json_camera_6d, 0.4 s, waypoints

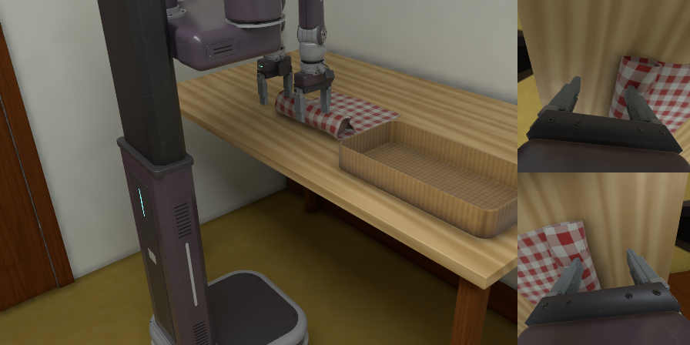R 153 -168 1522, 6 88 47, -82 31 -47, 80. L 53 -230 1646, 7 88 48, 82 -32 47, 80. Base. Camera 665, -6 -88 -48
{"right": {"position": [0.153, -0.168, 1.522], "rotation": [0.564, 0.361, -0.743, -0.824, 0.312, -0.474], "gripper": 0.080}, "left": {"position": [0.053, -0.230, 1.646], "rotation": [-0.565, -0.362, 0.742, 0.823, -0.318, 0.471], "gripper": 0.080}, "base": [0.000, 0.000, 0.000]}

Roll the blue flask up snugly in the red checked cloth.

{"right": {"position": [0.202, -0.184, 1.552], "rotation": [0.565, 0.365, -0.740, -0.823, 0.315, -0.473], "gripper": 0.080}, "left": {"position": [0.103, -0.247, 1.675], "rotation": [-0.564, -0.362, 0.742, 0.823, -0.318, 0.470], "gripper": 0.080}, "base": [0.000, 0.000, 0.000]}
